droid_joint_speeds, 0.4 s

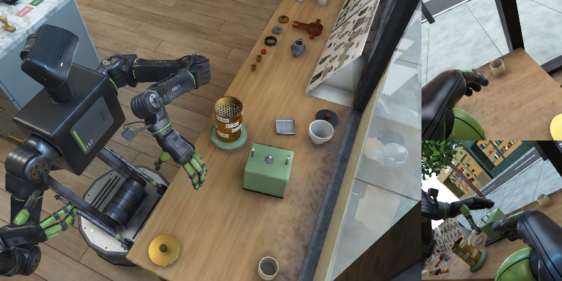R joints 8 40 66 131 -52 93 -109, 228 -286 290, -6 99 -13, 100 7 7, 96, tips 15 -12 123, 21 106 124, 4 106 125, -13 107 122, -28 104 102. L joints 101 15 -67 102 66 -93 87, 467 -62 246, 5 -31 -95, -100 2 -6, 96, tips 15 20 118, 21 -114 119, 4 -115 121, -13 -115 117, -29 -112 97. Torso joints 281. Base. Camera 798 -412 1085, -30 49 -82, 89 46 -5

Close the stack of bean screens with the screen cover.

[0.00, 0.00, 0.00, 0.00, 0.00, 0.00, 0.00, 0.00, 0.000, 0.000, 0.000, 0.000, 0.000, 0.000, 0.000, 0.000, 0.000, 0.000, 0.000, 0.000, 0.000, 0.000, 0.000, -0.19, -0.42, -0.21, -0.33, -0.22, 0.37, -0.17, 0.00, 0.000, 0.000, 0.000, 0.000, 0.000, 0.000, 0.000, 0.000, 0.000, 0.000, 0.000, 0.000, 0.000, 0.000, 0.000, 0.001, 0.000, 0.000, 0.000]
